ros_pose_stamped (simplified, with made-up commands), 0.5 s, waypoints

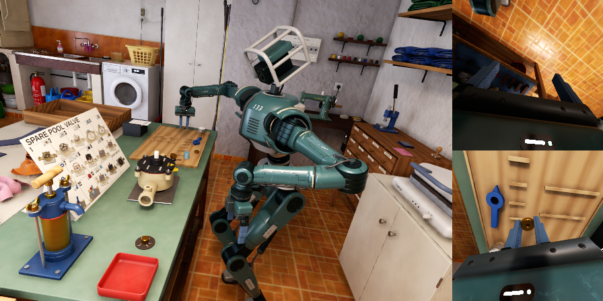R 347 -445 916, 1 0 -100, 100 0 1, 25. L 281 403 853, 0 0 -100, 0 100 0, 110. Base. Camera 579 1093 1437, -29 -88 -38, -96 27 12
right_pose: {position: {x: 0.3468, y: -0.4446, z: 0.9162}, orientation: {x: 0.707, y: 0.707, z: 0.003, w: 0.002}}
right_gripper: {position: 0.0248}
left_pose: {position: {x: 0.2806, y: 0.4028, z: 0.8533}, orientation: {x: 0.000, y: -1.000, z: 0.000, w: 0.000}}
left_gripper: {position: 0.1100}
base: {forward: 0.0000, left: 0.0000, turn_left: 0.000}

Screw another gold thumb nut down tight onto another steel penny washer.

right_pose: {position: {x: 0.3474, y: -0.4450, z: 0.9668}, orientation: {x: 0.707, y: 0.707, z: 0.002, w: 0.001}}
right_gripper: {position: 0.0132}
left_pose: {position: {x: 0.2805, y: 0.4026, z: 0.8535}, orientation: {x: 0.000, y: -1.000, z: 0.000, w: 0.000}}
